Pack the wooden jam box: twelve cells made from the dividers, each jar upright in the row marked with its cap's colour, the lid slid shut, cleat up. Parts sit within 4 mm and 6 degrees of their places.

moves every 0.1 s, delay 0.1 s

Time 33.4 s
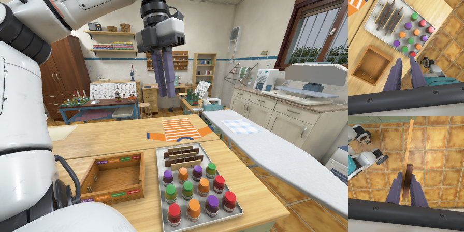C524 R599564222500600500600500501019e600515149 L493524342514599497582487444020e424490316 E546525

L471516528495490493500e473521502
L471521527495491492500e473525503
L472526525494491492500e473528503
L474532523493492492500e476531504
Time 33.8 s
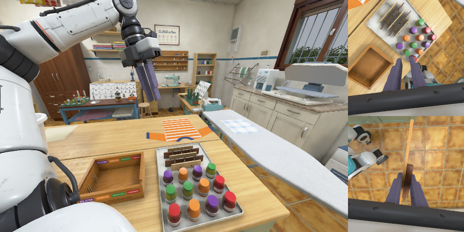C524 R599564222500600500600500501019e600515149 L481532354527596493586472458020e412500317 E546525

L478538521493493492500e478534505
L483543519492494492500e482537507
L489547515491496493500e486539508
L497551510490498493500e491541510
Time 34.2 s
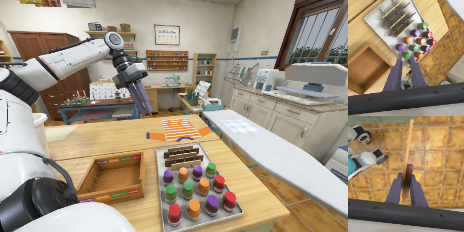C524 R599564222500600500600500501019e600515149 L472549363540590484585457471020e402515320 E546525

L505554505490500493500
L514555501491502494500e501542513
L522554497492504494500e506540515
L528551493493507495500
